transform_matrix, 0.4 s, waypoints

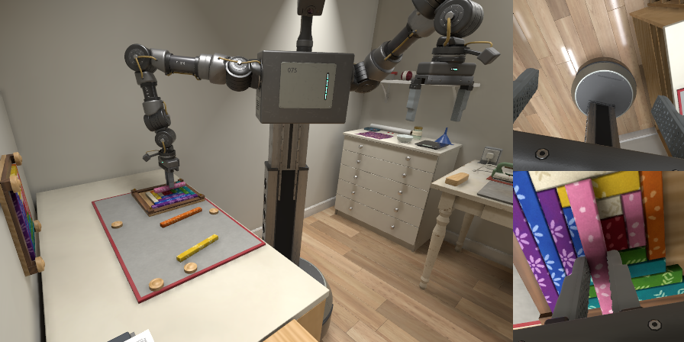R 55 -561 80, 0 0 -100, -85 -53 0, 19. L 589 183 469, 0 0 -100, 0 -100 0, 110. Base. Camera 1197 -325 562, -93 12 -35, 12 99 3
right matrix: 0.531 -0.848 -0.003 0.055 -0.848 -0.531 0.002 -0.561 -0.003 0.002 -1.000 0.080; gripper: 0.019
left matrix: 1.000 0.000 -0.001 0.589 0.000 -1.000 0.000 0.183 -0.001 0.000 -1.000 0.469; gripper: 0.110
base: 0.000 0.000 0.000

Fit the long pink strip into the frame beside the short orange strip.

right matrix: 0.523 -0.852 -0.003 -0.002 -0.852 -0.523 -0.006 -0.620 0.003 0.006 -1.000 0.074; gripper: 0.000
left matrix: 1.000 -0.001 0.000 0.589 -0.001 -1.000 0.000 0.183 0.000 0.000 -1.000 0.469
